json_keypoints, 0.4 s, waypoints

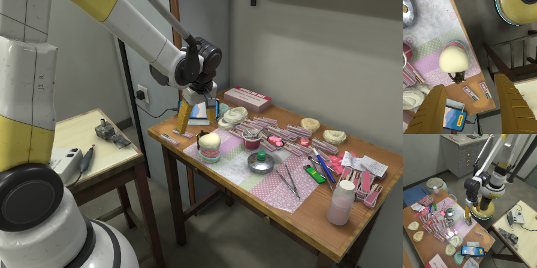R 460 -285 125, 24 14 -96, -55 83 -2, 89. Camera -336 -349 649, 82 5 -57, 3 -100 -5
{"arm": {"points": [431.2, -301.2, 240.3, 489.8, -330.2, 125.8, 429.4, -239.2, 123.9]}}

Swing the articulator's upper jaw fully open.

{"arm": {"points": [395.0, -353.0, 238.3, 460.9, -383.0, 127.4, 409.4, -283.4, 126.5]}}
